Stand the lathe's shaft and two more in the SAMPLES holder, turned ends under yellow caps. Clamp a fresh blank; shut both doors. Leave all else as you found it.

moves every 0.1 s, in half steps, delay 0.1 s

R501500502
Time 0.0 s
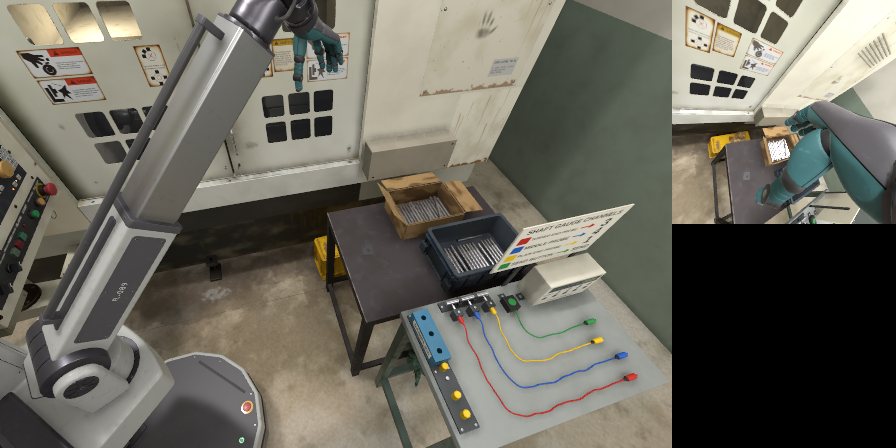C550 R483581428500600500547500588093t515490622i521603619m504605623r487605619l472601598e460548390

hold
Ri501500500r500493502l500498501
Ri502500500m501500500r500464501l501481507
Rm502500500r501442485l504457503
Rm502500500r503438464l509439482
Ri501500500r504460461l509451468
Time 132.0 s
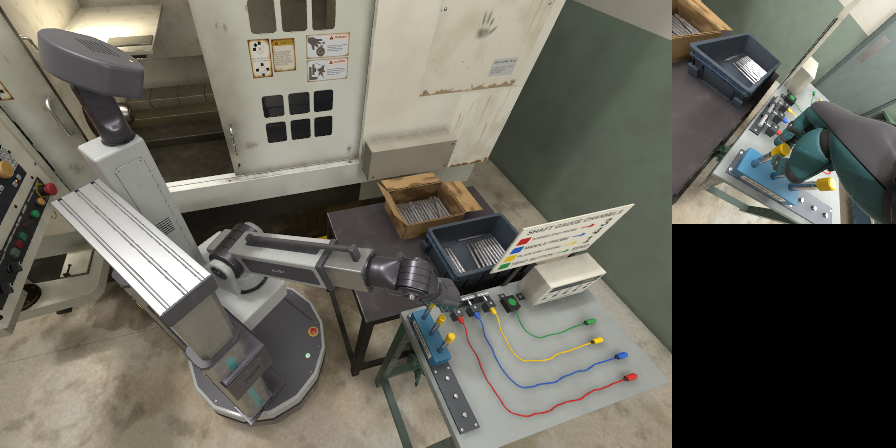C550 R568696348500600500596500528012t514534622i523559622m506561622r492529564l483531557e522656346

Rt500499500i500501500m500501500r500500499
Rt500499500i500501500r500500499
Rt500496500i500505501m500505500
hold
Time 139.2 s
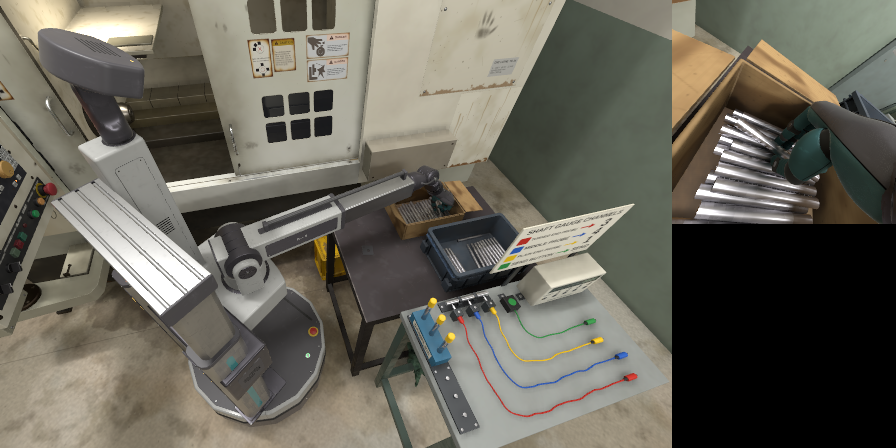C550 R617752491498600501600502502015t515532622i523560622m507564623r492531578l481532571e569702473

hold
Rt501507498i500499500m499496499r500500499l501500499
Rt501507497i500498500m499495498r500499497l501500498
Rr500499496l501500497
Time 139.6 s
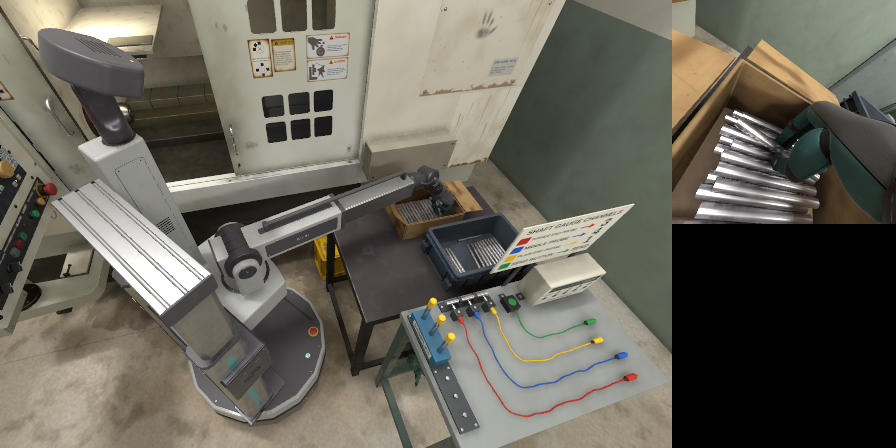C550 R617752491497600500600503502014t515533622i523560622m506564623r492531578l482532571e569702473

R502506501t501507497r500499496l501500497
R500496500t501509497i500498499m500494498r500499496l501500497
R500484500
R500466500t502511497i499495499m500494499r500499496l501499497
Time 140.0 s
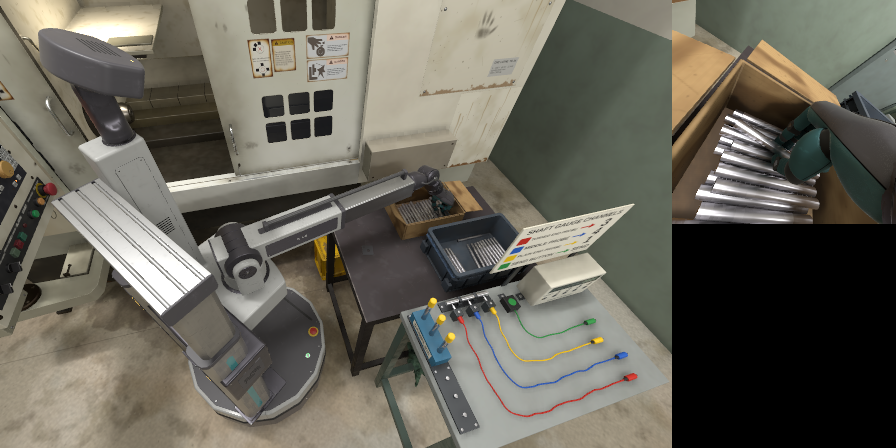C550 R617751491497600500600503502012t515534621i524559622m506563622r492530574l482532567e569701473

R501450502i498493498m500495498r500499496
R501430502t502511496i498492498m500494498l501500497
R500418500t501512495i499491497r500500497
R500414500t502514495m500494498r500500497l501500498
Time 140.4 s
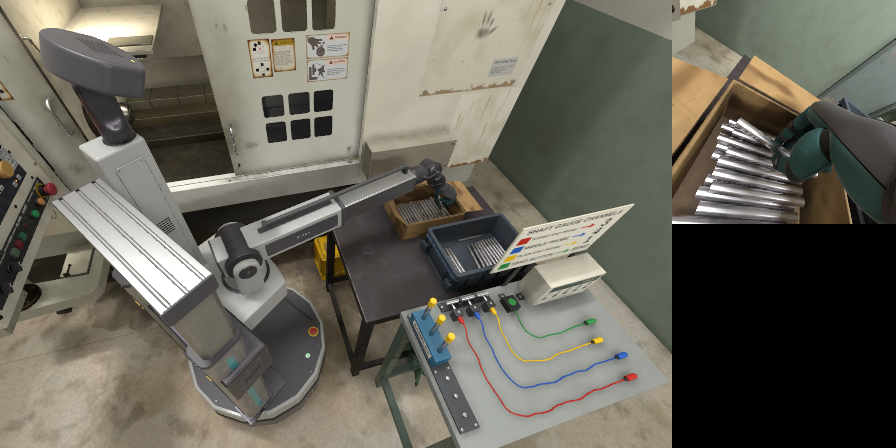C550 R617741491497600500600503502010t515536621i523559622m506561622r492529571l482531563e569692473

R502422499t502515494i499490497m499493497r500500497
R502440499
R500462500t502517493i498490497m499492496r500500497l501500498
R501480502t502518492i498489497m500491496r500500497
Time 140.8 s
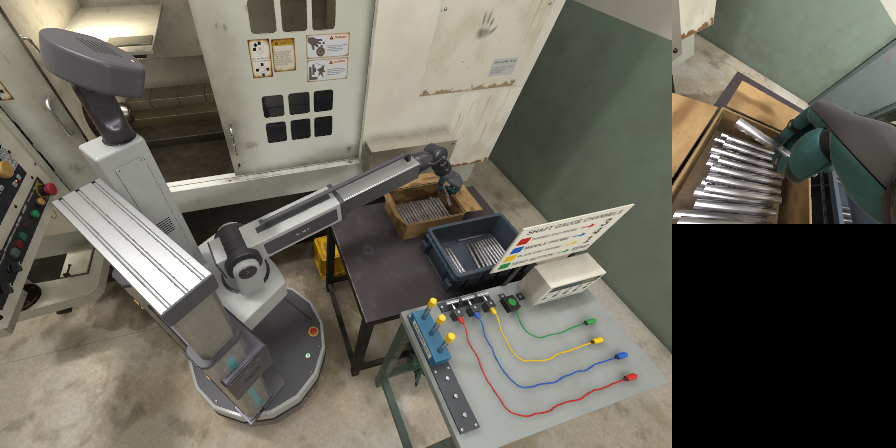C550 R617725491497600500600503502009t515536621i524559622m506561622r492529568l483531561e570678473

Rt503519491r500500497l501500498
R500500500t503520491i497488496r499500497
hold
hold
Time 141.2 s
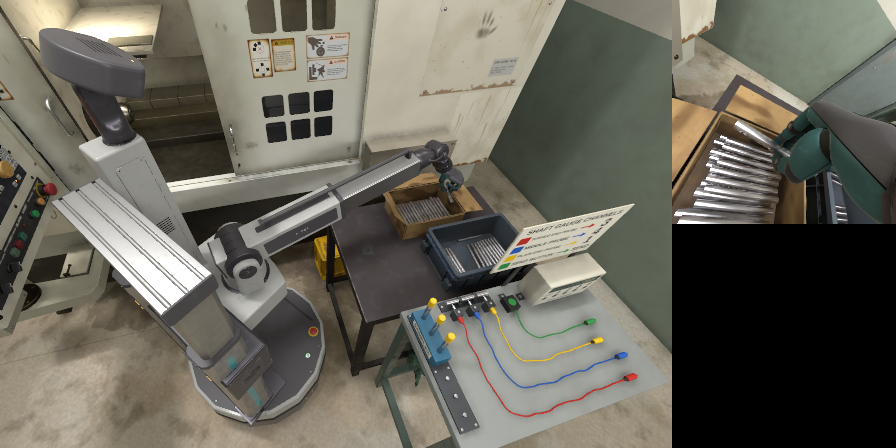C550 R617723491497600500600503502009t515536621i524558622m507560622r492529566l483531559e570676473

R486492502498496499500t503521491m499491496r500500497l501500499
R466484503496494499500
R435474504493490498500
R407462508489484497500
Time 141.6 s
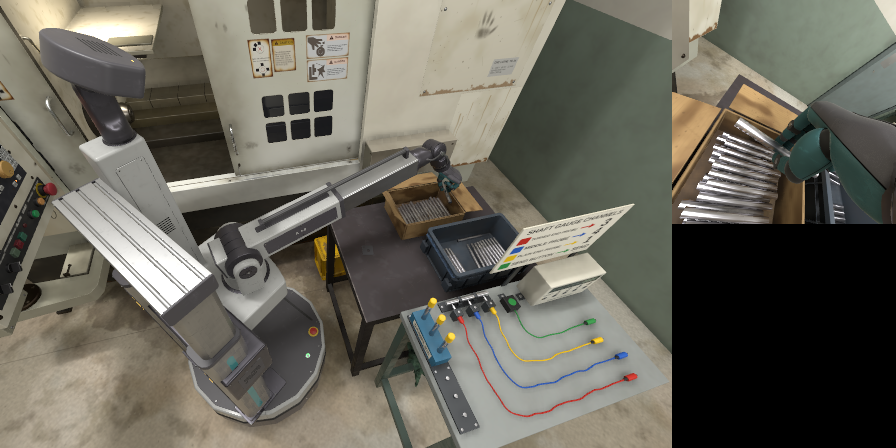C550 R613721491498600499600503504008t515536621i523559622m507560622r492529564l483531557e566675473

R389456508486482495500
R382454508484482496500
R380452508485482498500
R378454509485480498500
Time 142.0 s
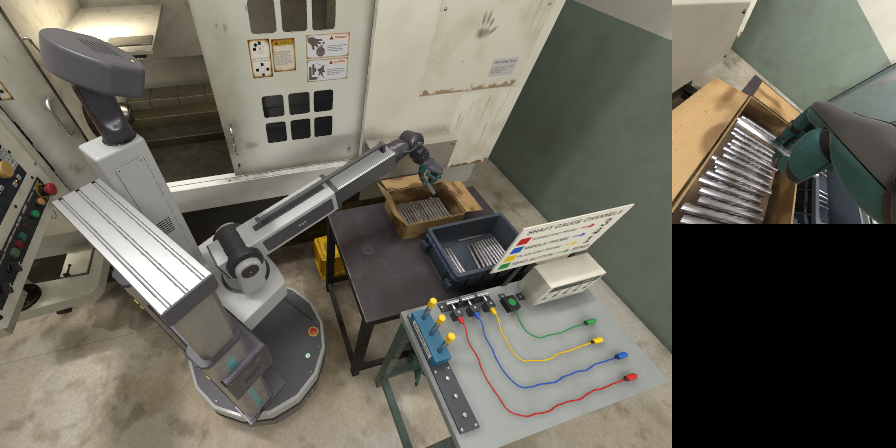C550 R591712492502599489599499517008t515536621i523559622m507560622r492529564l483531557e544669474

R376454507485480498500
R378452507484480496500
R378452509483480496500
R379454511483482498500
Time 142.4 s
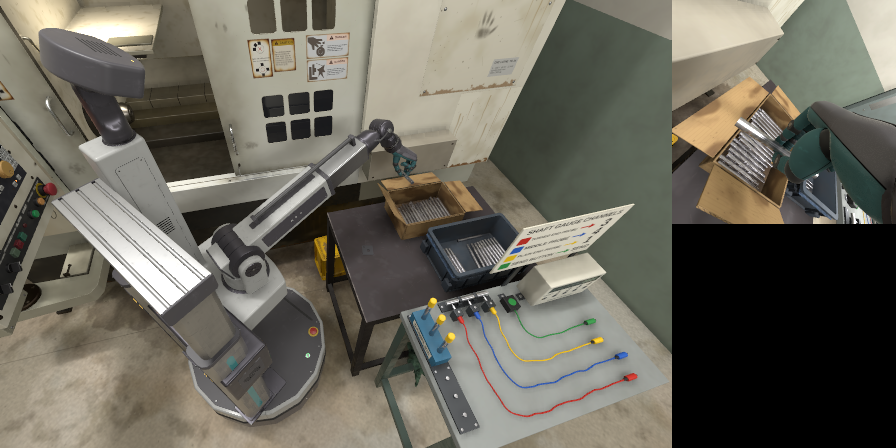C550 R564702492509597479595498531008t515536621i523559622m507560622r493529564l483531557e518661474

R379454511483480498500
R378454509483480496500
R378454509484480496500
R379454511485480498500
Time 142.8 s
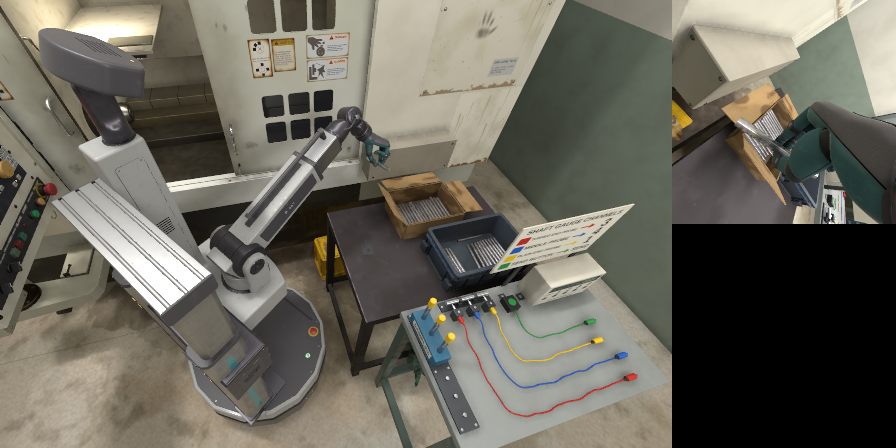C550 R538692494516594469589499545008t515536621i523559622m507560622r493529564l483531557e493655475

R378454509485480498500t502520492i498487496
R376454509484478496500
R378458509486478495500
R378458507487480497500
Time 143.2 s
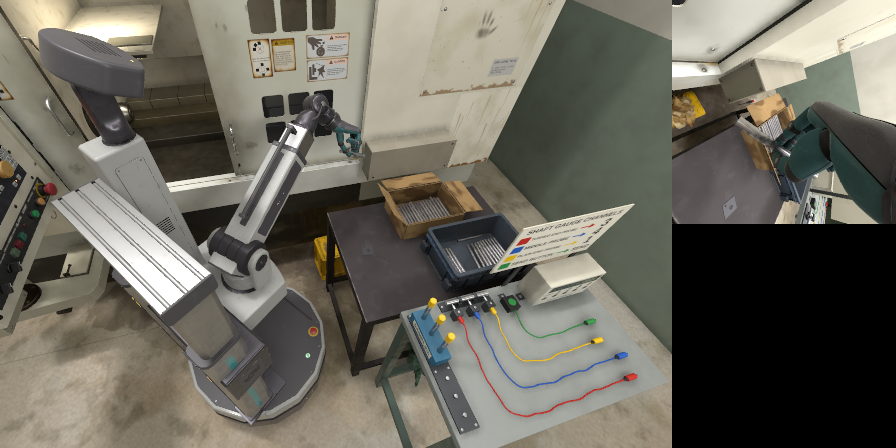C550 R511682495526589463581501559008t515536621i523559622m507560622r493529564l483531557e468648475

R377458503489478499500
R377460503491478498500
R376464501491478498500
R376466499491476498500
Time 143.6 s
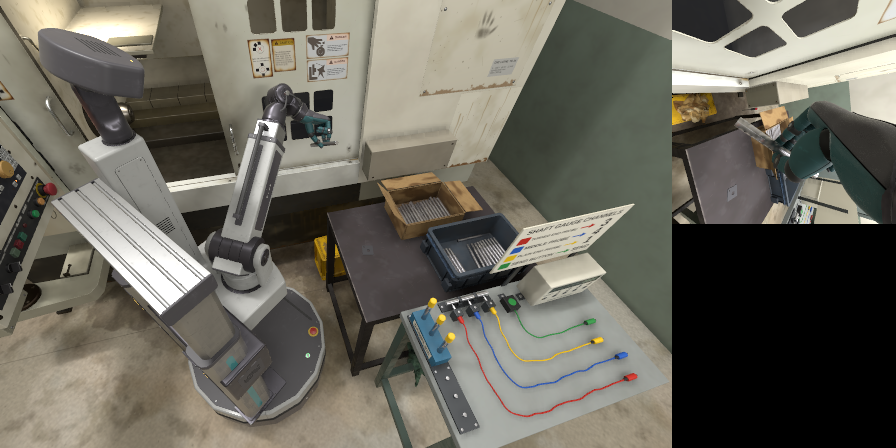C550 R484673495536585461570503571009t515536621i522559622m507560622r493529564l483531557e445643473

R375466495494476500500
R374468493496476501500
R374472493498474501500
R374474493500474500500
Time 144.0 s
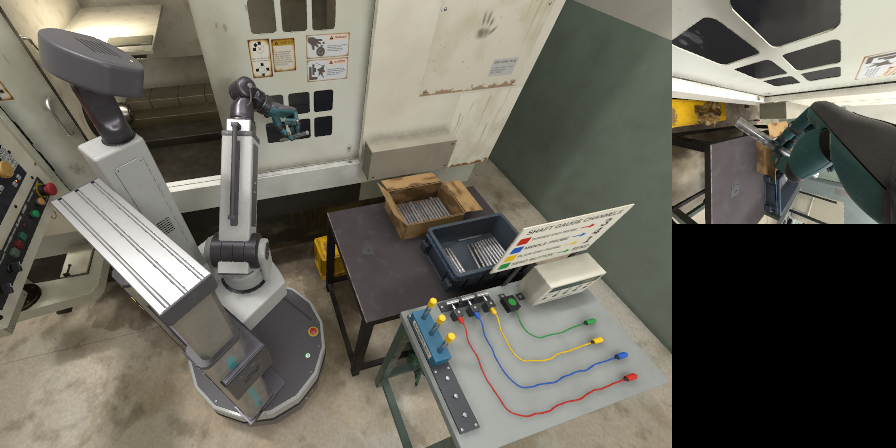C550 R457666494545582466556504583009t515536621i522559622m507560622r493529564l483531557e423638468

R372476492502474501500
R374480493505472505500
R373484496508472506500
R374488500510472506500t501520491i499487496m499492497
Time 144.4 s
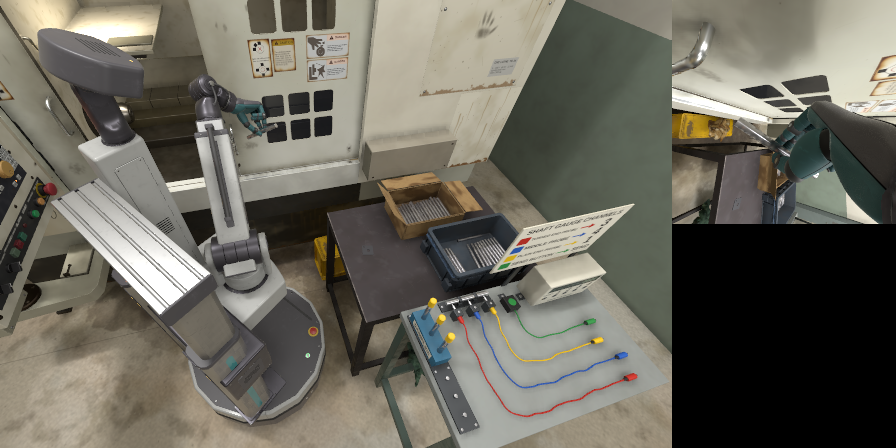C550 R429661492552583478538501593008t515536621i522559622m507560622r493529564l483531557e402635460

R373492506514472507500
R374496514517472510500
R376502522518472512500
R378506532520474513500
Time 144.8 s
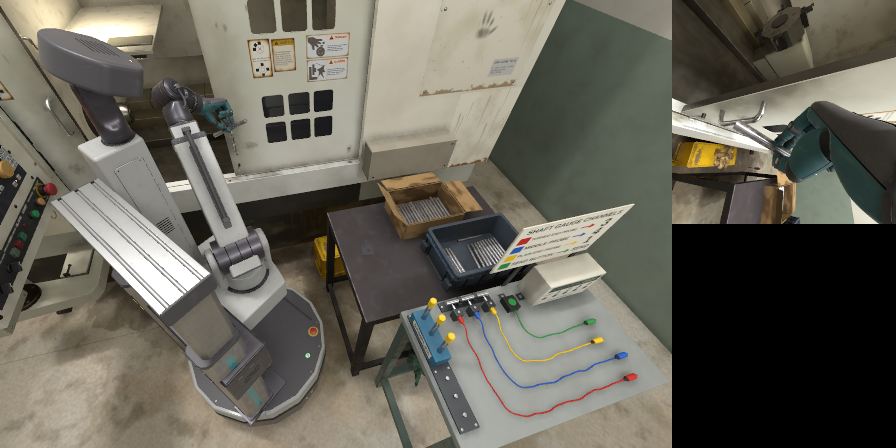C550 R401660494551586498518492598008t514536621i524558622m506561623r493529564l483531557e385634452

R382510541521476515500
R386514548521478517500
R390516555522480521500
R394520563522480521500
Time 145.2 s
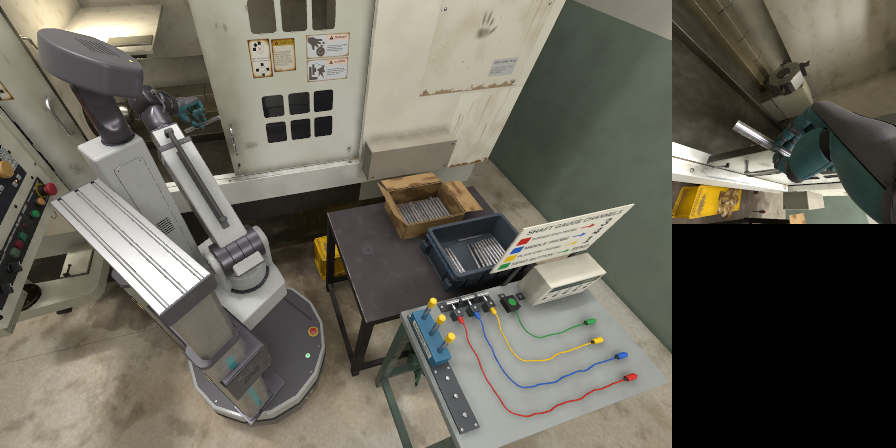C550 R375662502542589519501479598008t514536621i524558622m506561623r493529564l483531557e371638452

R398524568520480522500
R404526575521480524500
R409530579521480524500
R414530584519480524500t504520491
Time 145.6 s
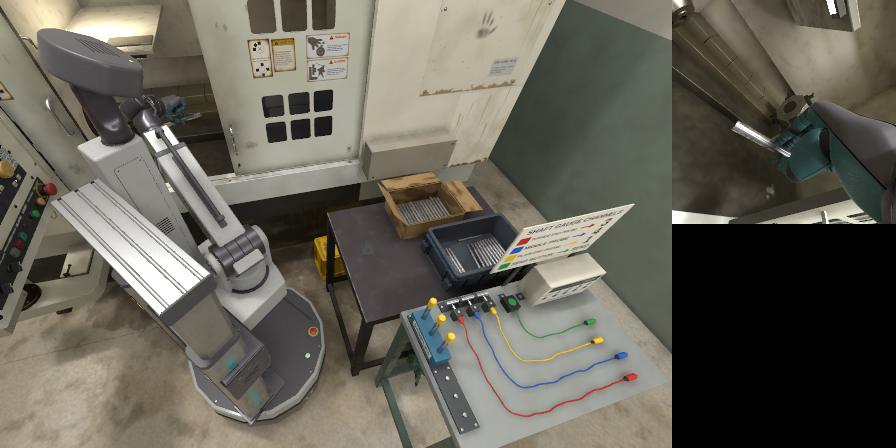C550 R351667517525590537492464593008t514536621i524558622m506561623r493529564l483531557e360645458

R417532588516480523500
R420534591516480523500
R423534592516480521500
R425534594515478519500
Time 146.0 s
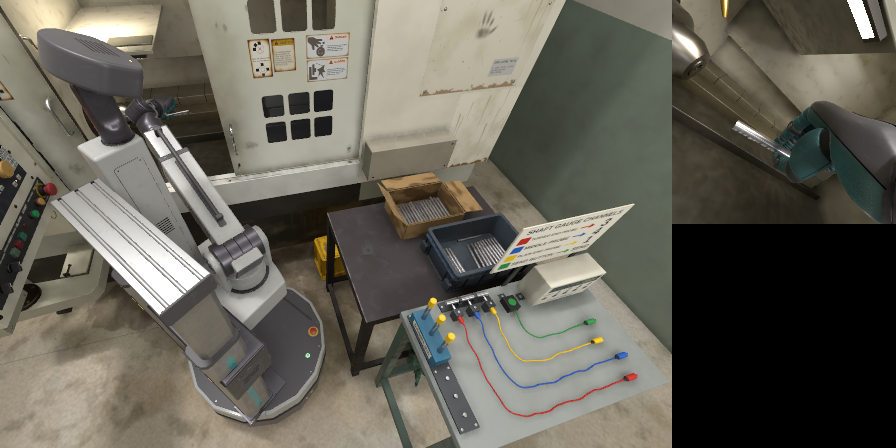C550 R332675536505587549486452587009t514536621i524558622m506561623r493529564l483531557e353655471

R429530591515478517500
R436526581514480515500
R453518560511484512500
R470512537508490506500
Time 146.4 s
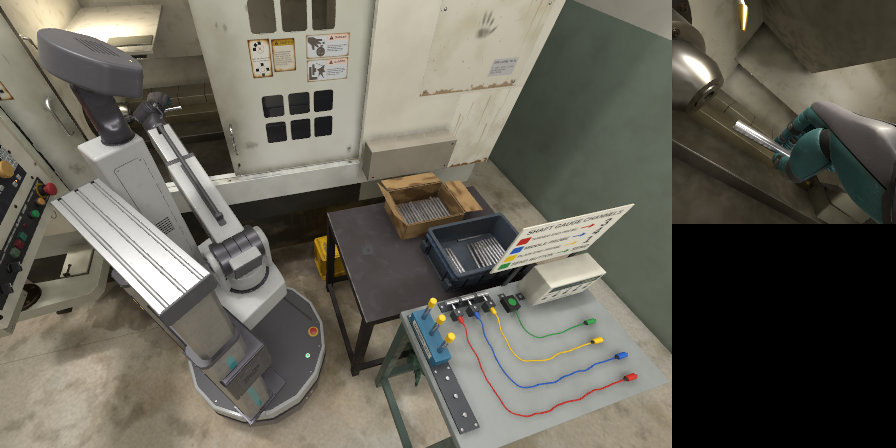C550 R315681555488581557480442579009t514536621i524558622m506561623r493529564l483531557e347664487

R488504518
R498500507501498504500
hold
hold
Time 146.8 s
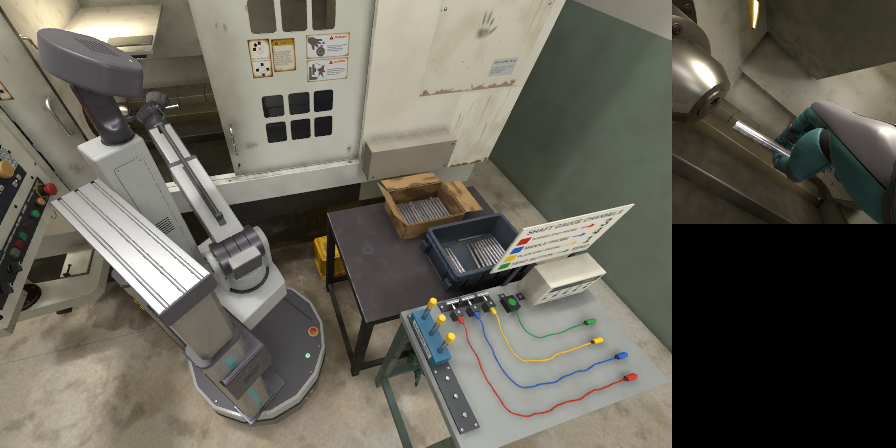C550 R311683560483579559478439576009t514536621i524558622m506561623r493529564l483531557e345667492

hold
hold
hold
R504496501
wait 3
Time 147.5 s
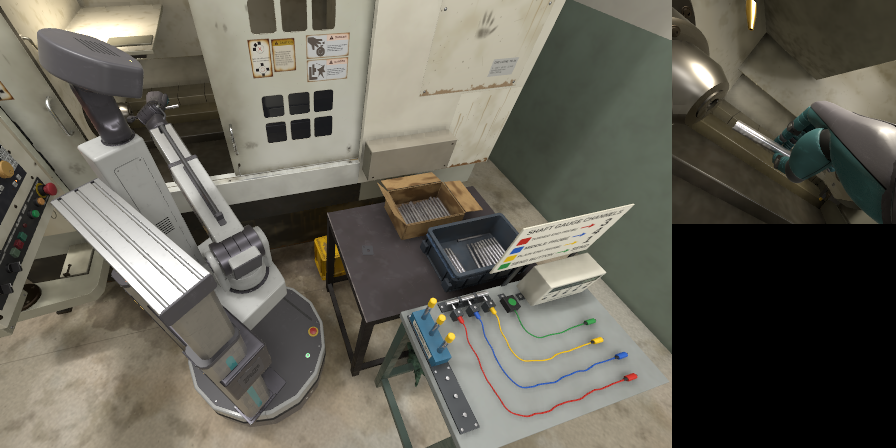C550 R311683560482579559478439576009t514536621i524558622m506561623r493529564l483531557e345667492

R493498496500504500500
R481498492499510502500
R470498489500512506500t505521491
R466500488500514506500
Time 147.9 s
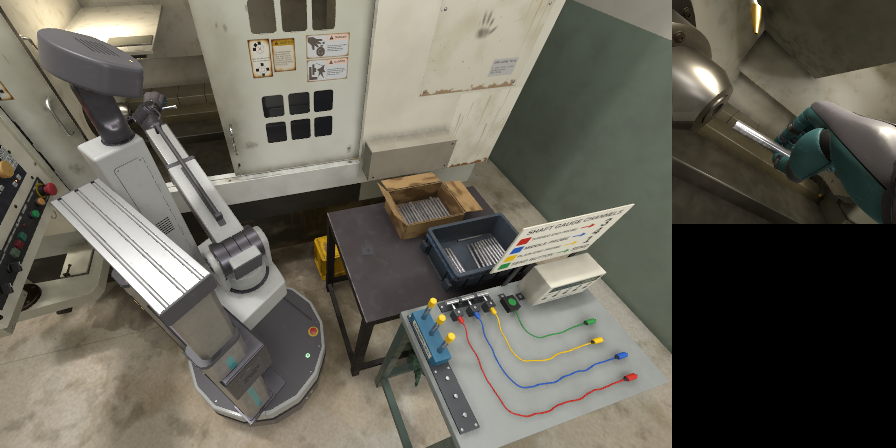C550 R308683559484579559483439577009t514536621i524558622m506561623r493529564l483531557e342667491

R470500489
R479498491
R486498495
R489498497
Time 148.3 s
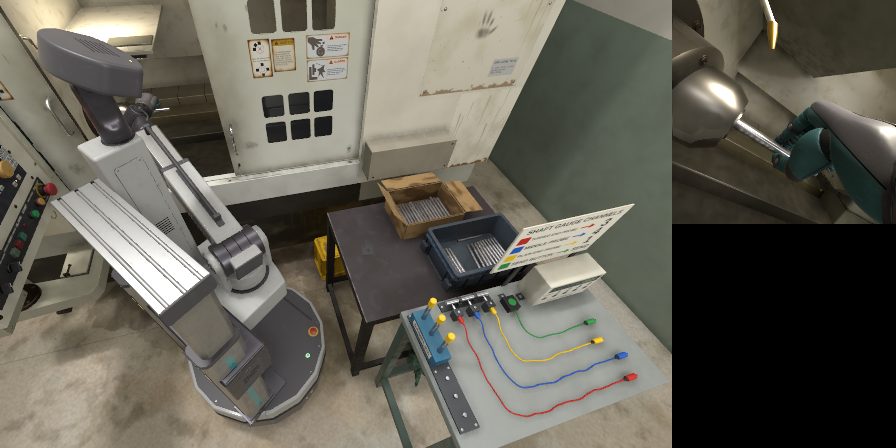C550 R302683557485579560488439578009t515536622i524558622m506560622r493529564l483531557e334668489

hold
hold
hold
R493498498
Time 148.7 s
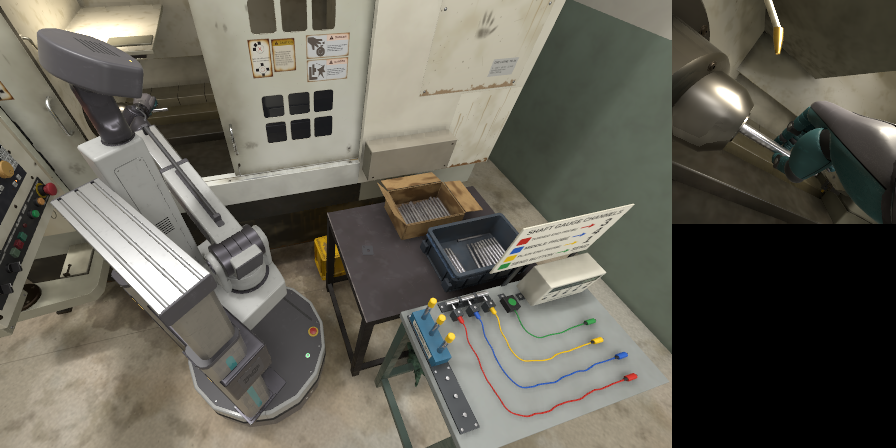C550 R300683556485579560488439578009t515536622i524558622m506560622r493529564l483531557e333668488

R480498495
R473498491
R471496491
R473496491
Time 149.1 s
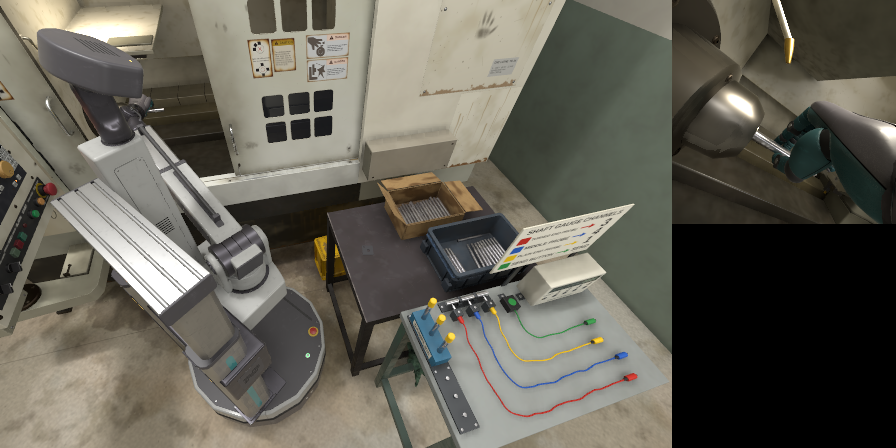C550 R295683555485579560488439578009t515536622i524558622m506560622r493529564l483531557e329668488

R478498493
R489498497
hold
hold
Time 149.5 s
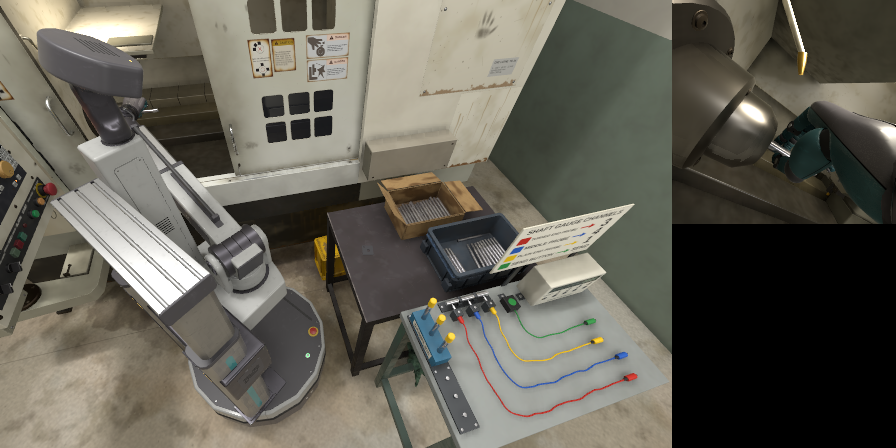C550 R291683554485579560488439578009t515536622i524558622m506560622r493529564l483531557e324667487

Rt503516493i498490497m500494498
Rt501506498i499497499m500498499r500500499l501500500
Rt500499500i500501500m500501500r500500499l501500500
Rr499500500l500500501
R502498499i500501500m500501500r499500500l500500501
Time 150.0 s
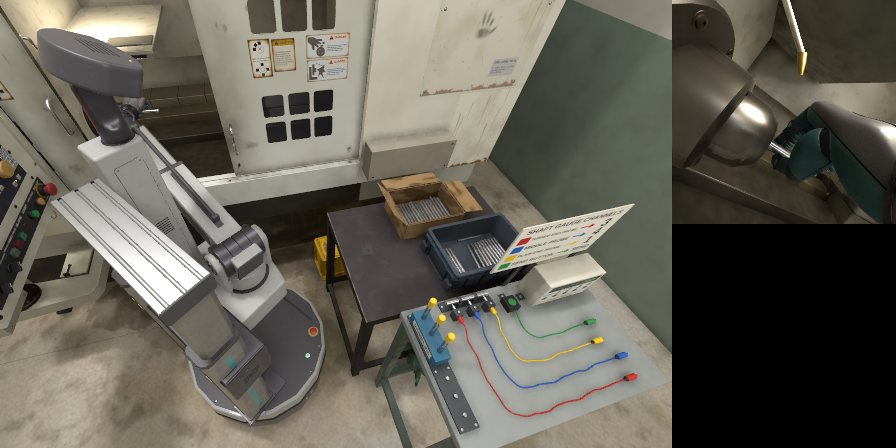C550 R291683554485579560488439578012t515534622i524559622m506561623r493529563l483531557e324667487

Rt500500499m500501500r499500500l500500501
Rt500498500i500503501m500503500r500500499l501500500
Rt501496500i500506501m500505500r500500503l501500503
Rt501496500m500504500r500499505l501499505
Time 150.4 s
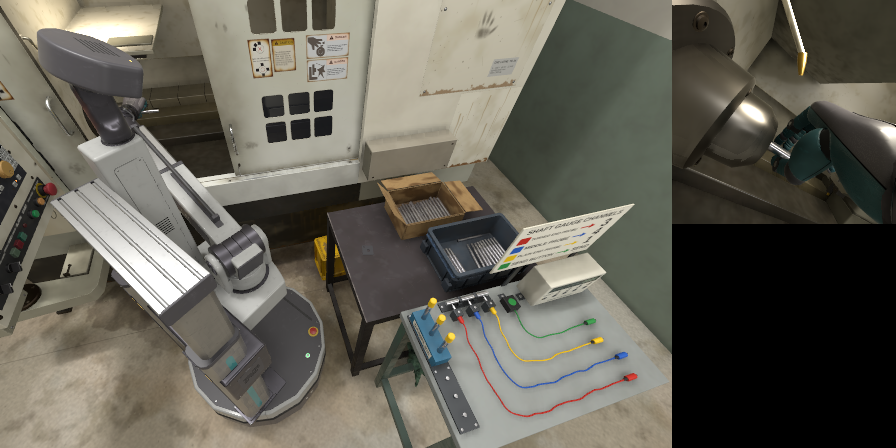C550 R291683554485579560488439578016t515532622i524561623m506563623r492528564l482530557e324667487

Rm500502500r499501509l500501507
R506498500t500499500r499501506l500501505
R517498504500498500500r500501504l500502508
R531500508500494500500r500501503
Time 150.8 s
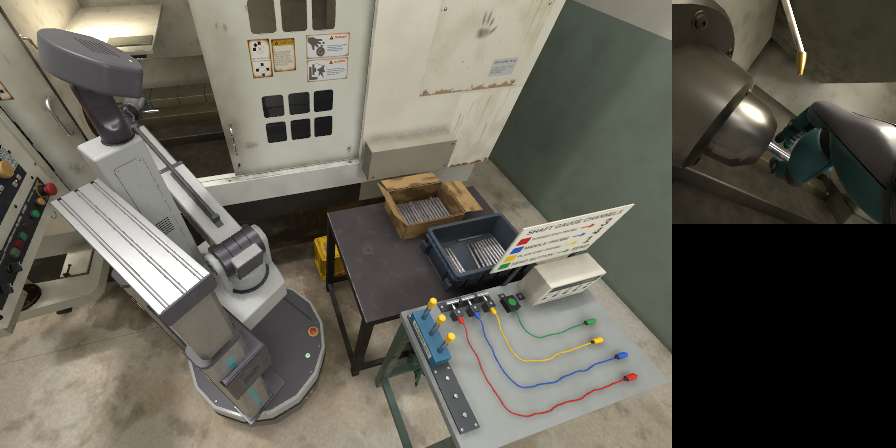C550 R292683554485579560487439578023t515529622i524566623m506566623r492529572l482531564e325667487

R544500511500492500500r500501503l500501506
R551500512500490500500r500501502l500501502
R546500511500490500500r500501502l500501502
R537500509500492500500
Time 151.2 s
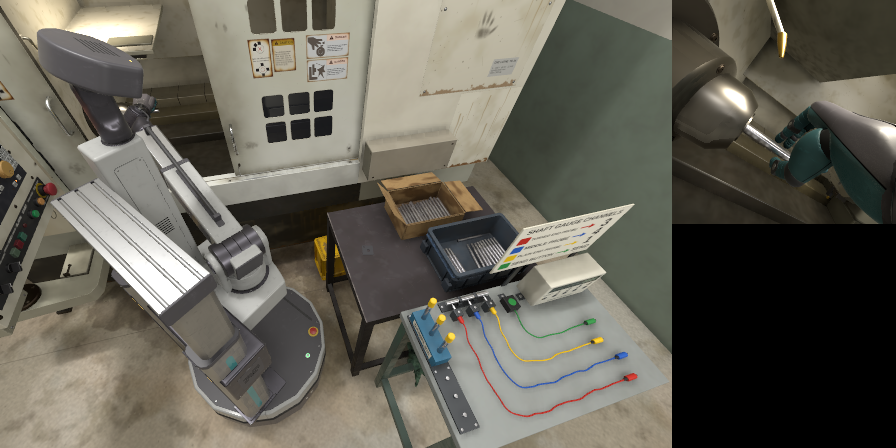C550 R300684556482579559482438577023t515529622i524566623m506566623r492530577l482532569e334668489

R522498505
hold
hold
hold
Rt500504500i500494499m500497500
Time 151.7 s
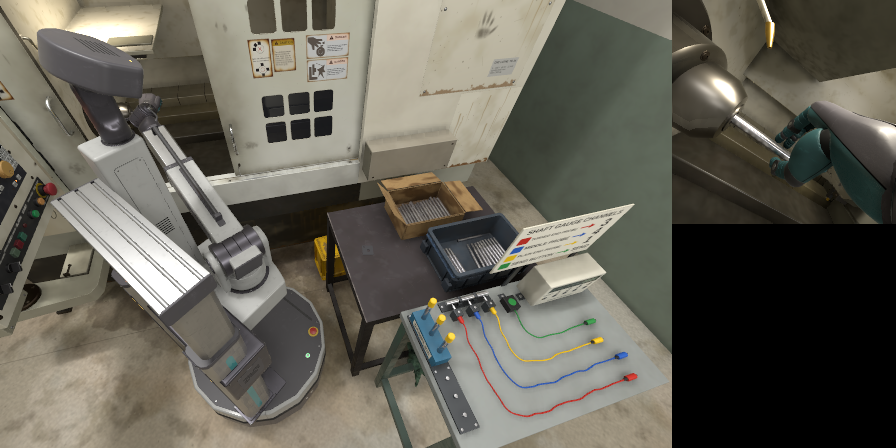C550 R304684557480579558480439576023t515529622i524566623m506566623r492531578l482532570e340668490

Rt500505500i500493499m500496500
Ri500493499m500496500
Rt500505500i500495499m500495500
Ri500501500m500495500
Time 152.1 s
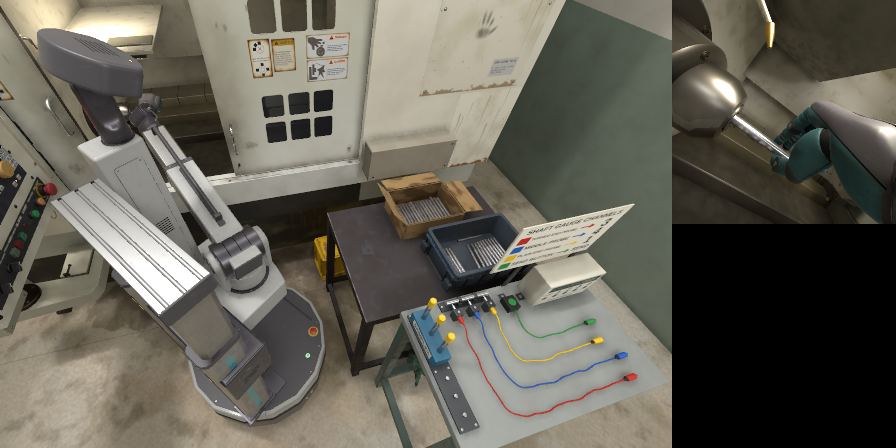C550 R304684557480579558480439576014t515533622i524560622m506562623r492531578l482532570e340668490

Rt500499500i500501500m500495500
Rt500501499i500499500m500499500
Rt500509497i499494499m500496498r500500499l501500500
Rt502519493i498490497m499493496r500499496l501499496
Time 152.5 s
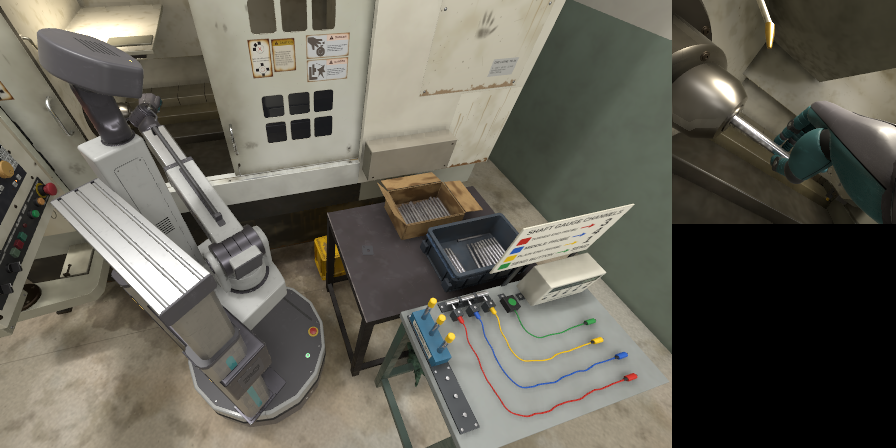C550 R304684557480579558480439576012t515533622i524560622m506560623r492531578l482532570e340668490

Rt503524490i498488496m499489494l502499496
R500498500501498498500t503522490m499490495r500499496
R496496499503498495500r500499496l502500496
R484494496501500496500r500499496l501499496
